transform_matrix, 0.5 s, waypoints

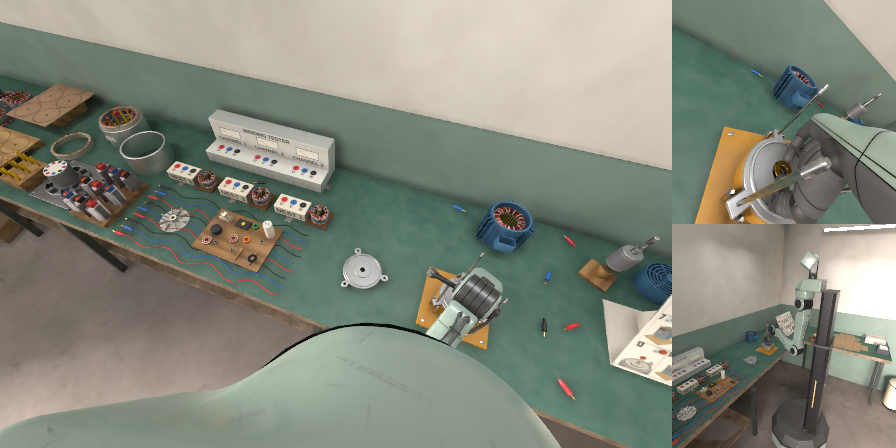R 511 -202 60, -2 1 -100, 86 -51 -2, 11, tips 22 34 129, 23 76 131, 8 54 78, -13 51 69. Base. Head 19 54. Camera 99 24 848, 55 19 -81, 33 -94 0
matrix: 0.506 0.862 -0.018 0.511 0.862 -0.506 0.009 -0.202 -0.001 -0.020 -1.000 0.060; gripper: 0.011; thumb: 0.022 0.034 0.129; index: 0.023 0.076 0.131; middle: 0.008 0.054 0.078; ring: -0.013 0.051 0.069
base: 0.000 0.000 0.000
head: 0.336 0.950

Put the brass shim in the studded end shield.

matrix: 0.507 0.862 -0.017 0.510 0.862 -0.507 0.009 -0.203 -0.001 -0.019 -1.000 0.057; gripper: 0.008; thumb: 0.022 0.035 0.128; index: 0.023 0.073 0.129; middle: 0.008 0.053 0.078; ring: -0.013 0.051 0.070
head: 0.333 0.950
